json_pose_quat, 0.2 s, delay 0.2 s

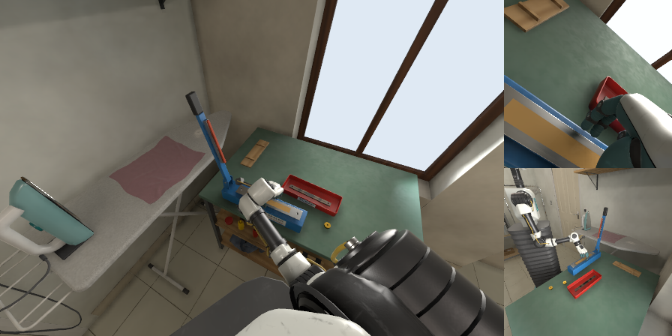R 423 -364 90, 0 -1 -100, 49 -87 0, 55, tips 15 12 125, 24 82 126, 7 81 126, -10 40 66, -21 38 58. Base. Head -33 46. Camera 58 -47 793, 58 -37 -72, -54 -84 0
{"arm": {"position": [0.423, -0.364, 0.090], "rotation": [0.003, 0.968, 0.252, -0.003], "gripper": 0.055, "thumb": [0.015, 0.012, 0.125], "index": [0.024, 0.082, 0.126], "middle": [0.007, 0.081, 0.126], "ring": [-0.010, 0.040, 0.066], "little": [-0.021, 0.038, 0.058]}, "base": [0.000, 0.000, 0.000], "head": [-0.569, 0.808]}

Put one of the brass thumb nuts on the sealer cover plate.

{"arm": {"position": [0.436, -0.399, 0.105], "rotation": [0.029, 0.928, 0.372, 0.019], "middle": [0.007, 0.082, 0.126], "ring": [-0.010, 0.040, 0.065], "little": [-0.021, 0.039, 0.059]}}
